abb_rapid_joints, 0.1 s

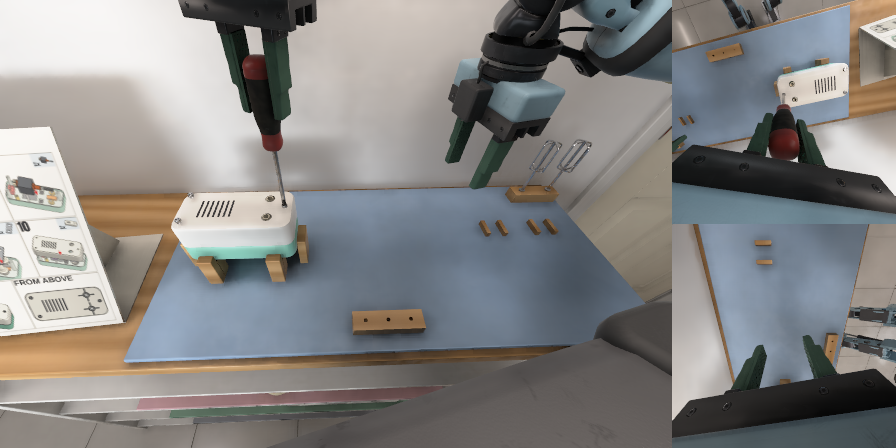R joints 143 56 -94 112 -70 102 -33, 439 -278 209, 0 0 -100, -100 0 0, 52. L joints 141 2 -79 66 -72 110 -149, 492 -20 304, 1 2 -100, 62 78 2, 31. Torso joints 404. Base. Head -15 48. Camera 190 -20 428, 65 -17 -74, -26 -97 0
T_ROB_R: MoveAbsJ [142.9,56.4,-93.6,111.5,-69.6,101.6,-33.3], vmax, fine, tool0;
T_ROB_R: g_MoveTo 51.9;
T_ROB_L: MoveAbsJ [141.5,2.1,-79.3,66.1,-71.8,110.4,-149.3], vmax, fine, tool0;
T_ROB_L: g_MoveTo 31.1;
Set_torso [404.2];
Set_base [0.0,0.0,0.0];
Set_head [-14.9,48.0];

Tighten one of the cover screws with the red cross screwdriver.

T_ROB_R: MoveAbsJ [142.9,56.3,-93.6,111.4,-69.6,101.6,-33.4], vmax, fine, tool0;
T_ROB_L: MoveAbsJ [141.2,2.1,-79.4,66.2,-72.0,110.1,-149.8], vmax, fine, tool0;
T_ROB_L: g_MoveTo 17.8;
